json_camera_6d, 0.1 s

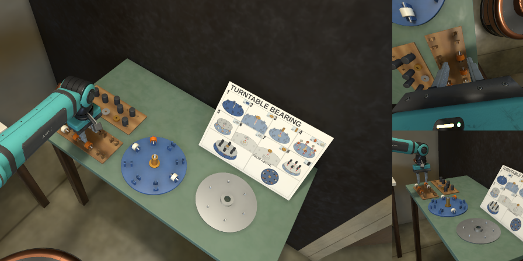R -389 13 1088, -13 58 80, -53 64 -55, 43. Camera 1847, 14 -58 -81
{"arm": {"position": [-0.389, 0.013, 1.088], "rotation": [0.836, 0.500, -0.227, -0.534, 0.643, -0.550], "gripper": 0.043}}

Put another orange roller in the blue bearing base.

{"arm": {"position": [-0.409, 0.025, 1.115], "rotation": [0.838, 0.501, -0.218, -0.529, 0.645, -0.552], "gripper": 0.043}}
